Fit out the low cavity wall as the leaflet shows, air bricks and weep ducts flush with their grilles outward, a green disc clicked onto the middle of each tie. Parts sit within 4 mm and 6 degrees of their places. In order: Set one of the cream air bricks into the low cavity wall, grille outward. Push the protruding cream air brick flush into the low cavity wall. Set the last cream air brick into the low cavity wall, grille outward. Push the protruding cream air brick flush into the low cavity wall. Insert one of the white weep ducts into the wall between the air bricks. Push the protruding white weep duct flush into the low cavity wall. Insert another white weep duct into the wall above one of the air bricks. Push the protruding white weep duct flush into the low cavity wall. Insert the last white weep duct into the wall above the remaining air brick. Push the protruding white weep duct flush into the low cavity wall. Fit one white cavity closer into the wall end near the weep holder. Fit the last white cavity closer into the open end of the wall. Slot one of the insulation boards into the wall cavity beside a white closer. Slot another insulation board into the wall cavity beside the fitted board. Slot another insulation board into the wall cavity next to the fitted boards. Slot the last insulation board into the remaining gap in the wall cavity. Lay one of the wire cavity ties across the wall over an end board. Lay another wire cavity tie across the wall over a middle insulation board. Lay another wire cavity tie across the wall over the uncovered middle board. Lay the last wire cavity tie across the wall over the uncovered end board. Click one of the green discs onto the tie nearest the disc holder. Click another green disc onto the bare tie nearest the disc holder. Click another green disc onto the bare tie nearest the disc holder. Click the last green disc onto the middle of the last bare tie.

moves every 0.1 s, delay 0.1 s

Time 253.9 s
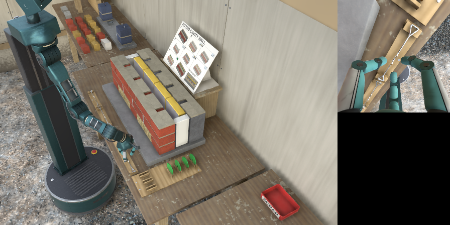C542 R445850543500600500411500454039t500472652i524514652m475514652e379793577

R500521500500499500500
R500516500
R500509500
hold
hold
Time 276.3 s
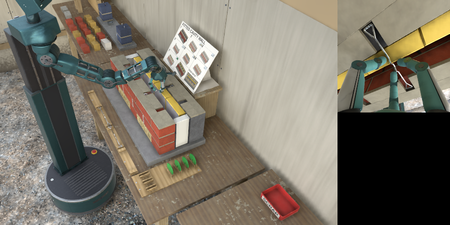C542 R491797632500600500446500416033t500472653i516509653m476514653e420763611

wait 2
R500484500t500499500i509505500m499500500
R497469498
R485465487501500498500
R471473475502501496500
R461483466504502493500
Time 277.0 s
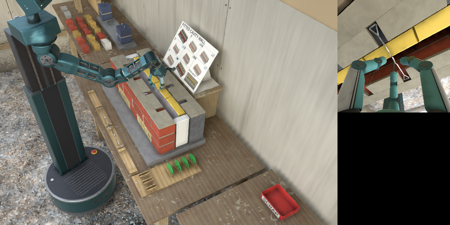C542 R487786629502600501446502416039t500472652i524514653m475514653e419765608

R457490463506503490500
R455499461508503488500
R454506462509504487500
R455514464509506488500
R455518466510509490500
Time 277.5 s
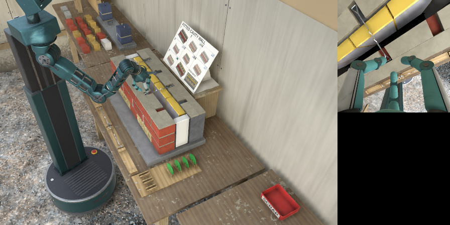C542 R468783612521597512444521420040t500472652i524514653m475514653e404782597

R456523468509511492500
R458526470508512495500
R461531473506512500500
R464535477503511504500
R467540482500510508500
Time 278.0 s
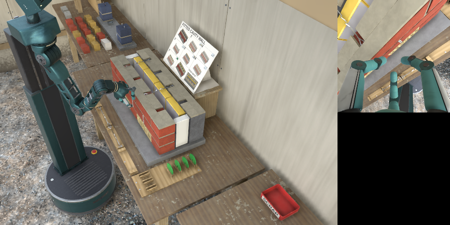C542 R445797595535591520433540438040t500472652i524514653m475514653e369800593

R470543486498510511500
R472547490496509514500
R475549494494507515500
R478551498493505516500
R481552501493505515500
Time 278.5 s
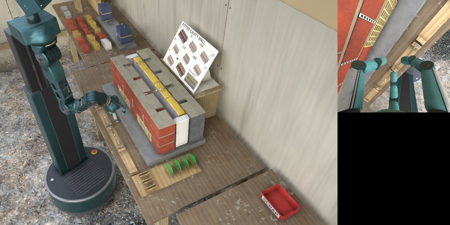C542 R429821589517598510417520447040t500472652i524514653m475514653e354803600

R483552502493504512500
R484550502494504509500
R487543502496503506500
R492533501498503502500
R496519501
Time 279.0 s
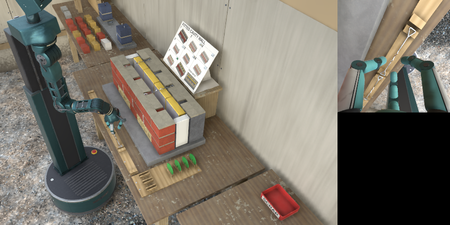C542 R421844590500600500412500452040t500472652i524514653m475514653e346804604

hold
R501500500500500500500
hold
R501501500
R501511500
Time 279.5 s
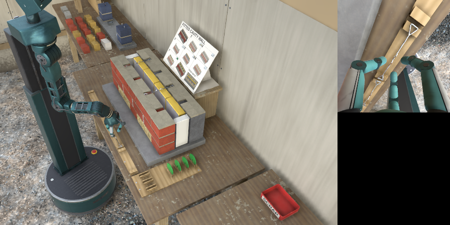C542 R420849590500600500411500454040t500472652i524514653m475514653e344804605

R502520499500499500500
R502522499
R501517499
R500509500
hold
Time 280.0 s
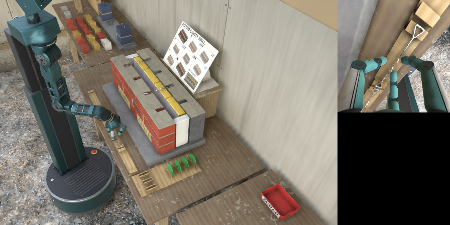C542 R421857589500600500412500453040t500472652i524514653m475514653e344804605

hold
Rt500509500i491495500m509495500
R500500500t500516501i489494500m511494500
Rt500516500
Rt500516497
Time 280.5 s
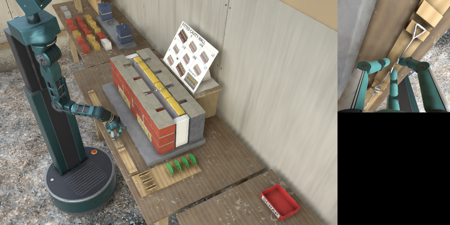C542 R421858589500600500412500453021t500483653i517510653m483510653e344804605

Rt500510497
Rt500508497
Rt500511496m502499499
Rt500514494i498499499m503498498
Rt500516491i497498498m504498497
Rt500517489i496497497m505497496
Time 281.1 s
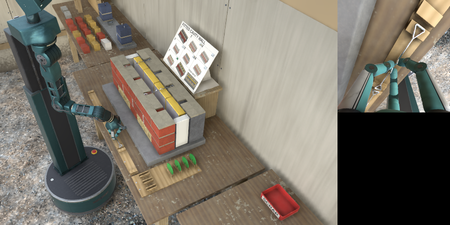C542 R421858589500600500412500453011t500493652i515509653m485509653e344804605

Rt500517487i494497496m506496496
Rt500518487i493496496m508496496
R500498500
R500486500
R500473502
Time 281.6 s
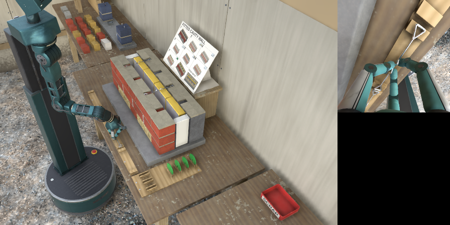C542 R421857589500600500412500453010t500494651i515509652m485509652e344804605

R498467512501495500500
R495467523501490500500
R493470529502485500500
R492474531502483500500
R493478530502486500500
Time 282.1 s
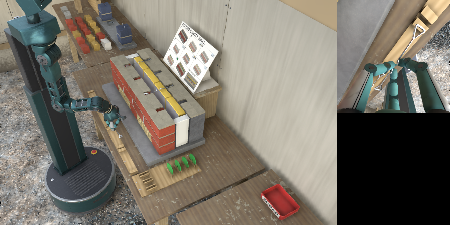C542 R419843597500600501418501442010t500494651i515509652m485509652e344804605

R494481527502490500500
R496488516501495500500
R498495506
hold
hold
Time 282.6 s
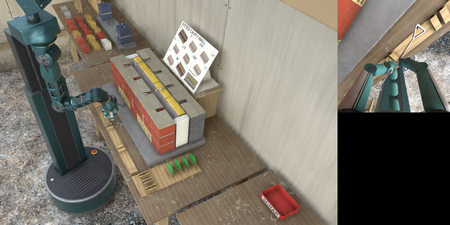C542 R416835608500600503428502430010t500494651i515509652m485509652e344804605

hold
R501495500e501495500
R501487500e501487500
R500481500e500481500
R500482500e499481500
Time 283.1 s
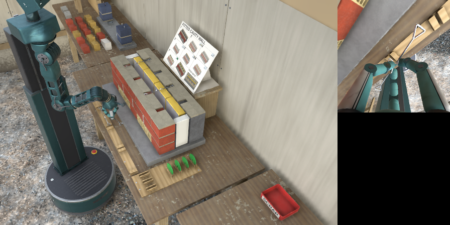C542 R417830608500600503428502430010t500494651i515509652m485509652e344799605

R500488500e499487500
hold
hold
hold
hold
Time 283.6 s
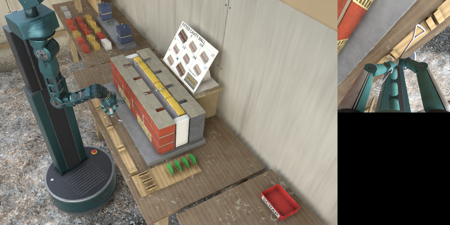C542 R417827608500600503428502430010t500494651i515509652m485509652e344796605

hold
B508500492
B521500477
R501500498 B537499459
B549498445
R503502494 B557497437
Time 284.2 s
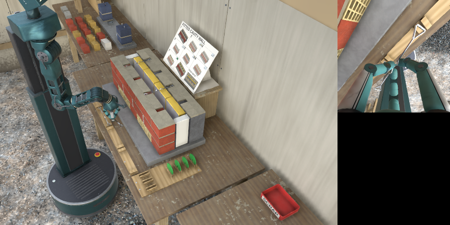C542 R422827595501600502423502436010t500494651i515509652m485509652e349796599

R501501496 B558497437
B554497442
B543498454
B528499469
B512499487
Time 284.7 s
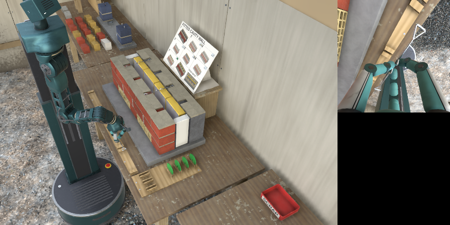C542 R433827553501600503411502454010t500494651i515509652m485509652e363796572

R499499505
hold
hold
hold
hold
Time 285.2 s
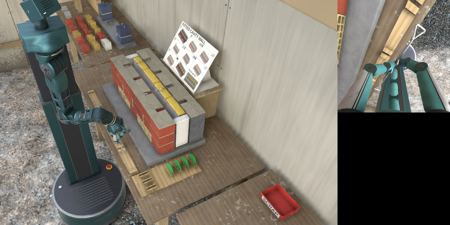C542 R433827554501600503411502454010t500494651i515509652m485509652e363796572

hold
hold
hold
hold
hold
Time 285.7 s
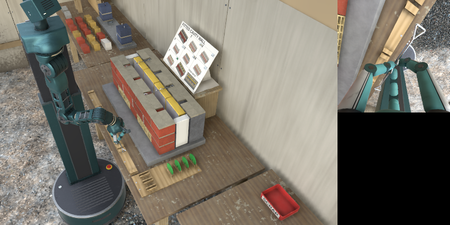C542 R433827554501600503411502454010t500494651i515509652m485509652e363796572

R509486506500499500500 B500500500
R519471514500498500500
R527461521500497499500
R530459523501496499500
R533459524501495499500
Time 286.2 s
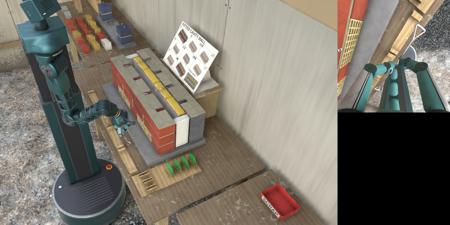C542 R441815560502600503413503451010t500494651i515509652m485509652e371796568

R535460524501495498500
R536461524502495498500
R537463524502494498500
R539465524501493497500
R540467525501492497500
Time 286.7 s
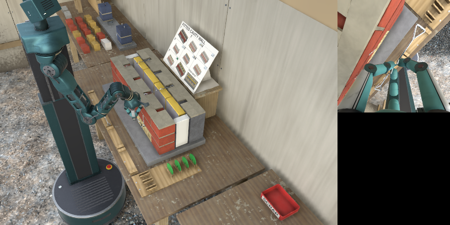C542 R462793574505600505419507442010t500494651i515509652m485509652e403788566

R541468526501490497500
R540469528501489497500
R539470531500488498500
R537471534499487498500
R534473538499486498500
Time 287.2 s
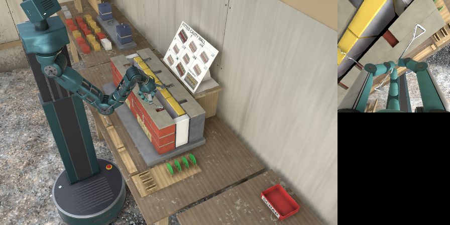C542 R483777590507600506433509427010t500494651i515509652m485509652e425773572

R529477543499485498500
R522483548498483499500
R515488553498482499500
R505496555498481500500
R496503555497481500500
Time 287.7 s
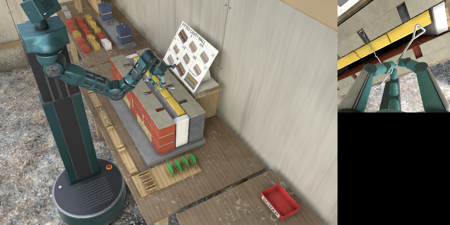C542 R493770615506600505458507409010t500494651i515509652m485509652e435759586

R490507554497481501500
R487509552498480501500
R486510549498480501500
R484511547498480501500
R482510545499481502500
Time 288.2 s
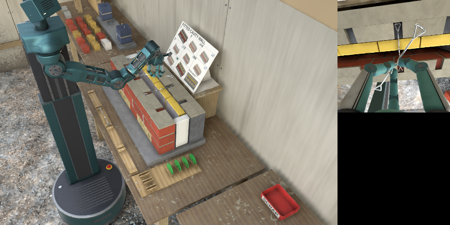C542 R486774642503600501493501400010t500494651i515509652m485509652e433754601

R481511544499480502500
R479513542499480501500
R478515540500480501500
R478521536500480501500
R482526531500481501500
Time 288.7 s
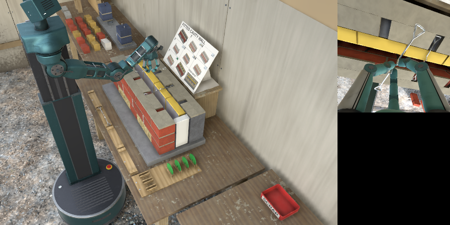C542 R476781662500600500525500403010t500494651i515509652m485509652e430750611

R488529521501484501500
R494527510501487500500
R497518503501492500500
hold
hold
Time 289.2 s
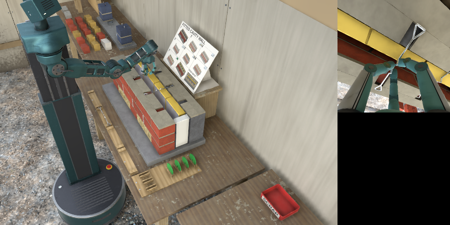C542 R471793669500600500547500412010t500494651i515509652m485509652e428749615

hold
hold
R501504500500500499500
R501509501500500498500
R500511501
R499509501501500499500
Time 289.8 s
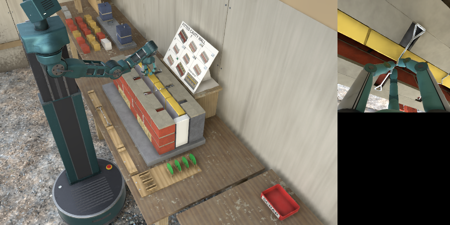C542 R472795669501600500547500412010t500494651i515509652m485509652e427750615

R499505500
hold
hold
Rt500491500i509505500m491505500
Rt500489497i509505498m491505498
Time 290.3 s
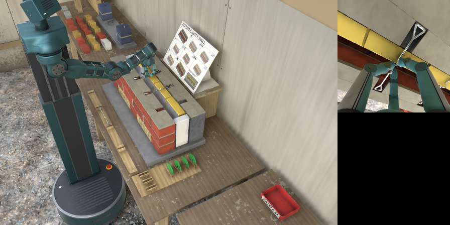C542 R471797670502600501547500412012t500492650i516509652m484509652e426751615

Rt500489497i509505498m491505498
R500500500t500490500i508504500m492504500
Rt500497503i503502502m497502502
Rt500501504i500500502m500500502
hold
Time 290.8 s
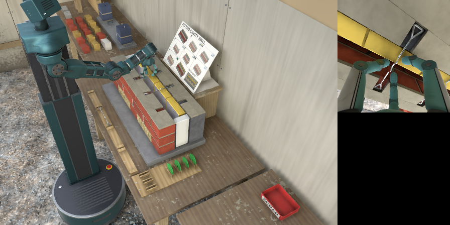C542 R471797670502600501547500412036t500481651i526515652m474515652e426751615

hold
Ri499499500
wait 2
R500484500t500489500i501500500
R497469501
R485463504501500500500
